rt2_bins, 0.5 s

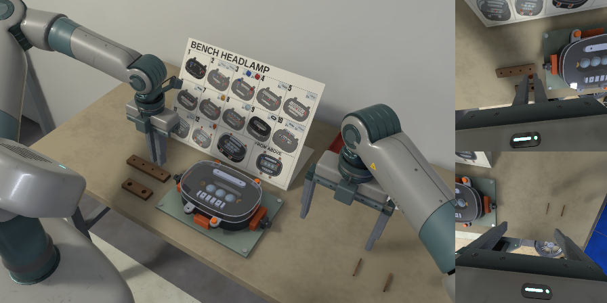R 502 -279 168, 0 0 -100, 10 -99 0, 128. L 463 203 83, -1 -1 -100, 11 -99 1, 12. Camera -15 -396 840, 57 44 -70, 63 -78 2

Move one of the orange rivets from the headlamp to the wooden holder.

0 128 128 128 128 128 128 0 128 129 117 128 128 128 255
